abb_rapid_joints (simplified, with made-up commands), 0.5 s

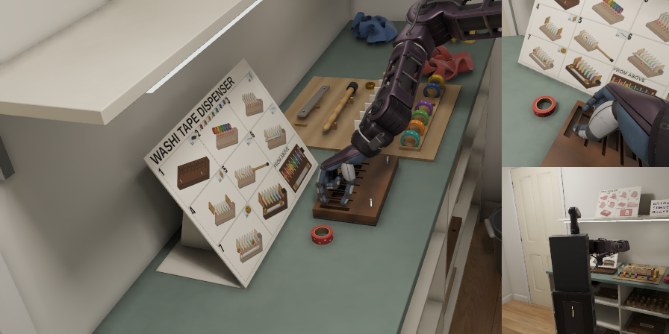R joints 79 36 -108 104 27 -53 120, 548 -45 36, 12 41 -90, 96 -26 1, 15, tips 13 21 104, 12 61 105, 5 37 59, -8 35 53, -18 33 47. Torso joints 662. Base. Camera 488 992 785, 18 -83 -53, -98 -12 -14
MoveAbsJ [78.7,36.2,-107.6,103.9,26.6,-53.1,120.2], v10, fine, tool0;
g_MoveTo 15.2;
Set_thumb [12.5,20.9,103.9];
Set_index [12.4,60.7,105.1];
Set_middle [5.1,36.7,58.8];
Set_ring [-8.4,34.7,52.5];
Set_little [-18.5,32.9,47.2];
Set_torso [661.5];
Set_base [0.0,0.0,0.0];

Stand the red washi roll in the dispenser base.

MoveAbsJ [79.6,35.8,-107.2,104.4,27.9,-54.0,119.8], v20, fine, tool0;
g_MoveTo 41.1;
Set_thumb [12.7,-0.4,103.8];
Set_index [12.2,76.2,105.2];
Set_middle [5.2,36.6,61.9];
Set_ring [-8.4,34.7,54.4];
Set_little [-17.9,33.0,48.6];
